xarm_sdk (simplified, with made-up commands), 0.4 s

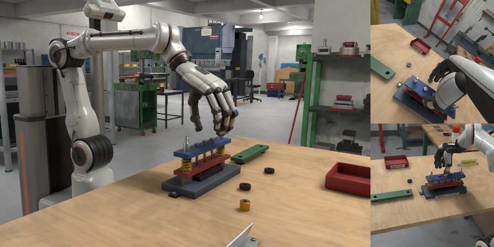R 506 44 1018, 3 9 -100, 100 0 3, 63, tips 22 24 176, 29 109 178, 6 108 178, -18 109 173, -39 111 155. Base. Camera 905 -801 1202, -49 85 -19, 86 50 1
arm.set_servo_cartesian([506.4, 44.4, 1018.2, 178.3, -4.9, 90.3])
arm.set_gripper_position(392)
arm.move_thumb(21.8, 24.3, 176.3)
arm.move_index(29.5, 108.5, 177.9)
arm.move_middle(5.8, 108.4, 177.9)
arm.move_ring(-18.0, 109.1, 173.0)
arm.move_little(-38.9, 111.2, 155.3)
base.move(0.0, 0.0, 0.0)

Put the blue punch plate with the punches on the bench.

arm.set_servo_cartesian([503.6, 13.3, 977.2, 178.6, -4.2, 89.7])
arm.set_gripper_position(391)
arm.move_thumb(21.9, 24.5, 176.3)
arm.move_index(29.5, 108.3, 177.9)
arm.move_ring(-18.0, 109.2, 173.0)
arm.move_little(-38.8, 112.2, 155.2)
base.move(0.2, 0.0, 0.0)
